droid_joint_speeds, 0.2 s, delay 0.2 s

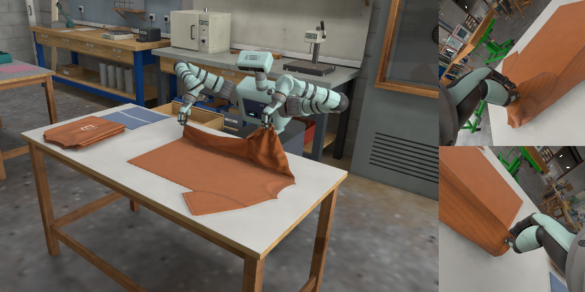R joints 137 78 -101 119 -125 78 -127, 586 -181 888, 0 0 -100, 100 -1 0, 0, tips 14 40 101, 17 49 105, 4 46 104. L joints 123 95 -70 108 119 -94 69, 579 298 995, 0 0 -100, -100 5 0, 0, tips 15 -39 102, 18 -49 106, 3 -40 103. Torso joints 71. Base. Camera 1951 1064 1575, -73 -55 -40, -61 79 3

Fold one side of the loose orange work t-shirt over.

[0.00, 0.01, 0.00, 0.02, -0.01, 0.01, 0.01, 1.00, 0.000, 0.000, 0.000, 0.000, 0.000, 0.000, 0.000, 0.000, 0.000, -0.01, 0.04, 0.00, 0.05, 0.00, 0.01, 0.01, 1.00, 0.000, 0.000, 0.000, 0.000, 0.000, 0.000, 0.000, 0.000, 0.000, 0.000, 0.000, 0.000, 0.00]
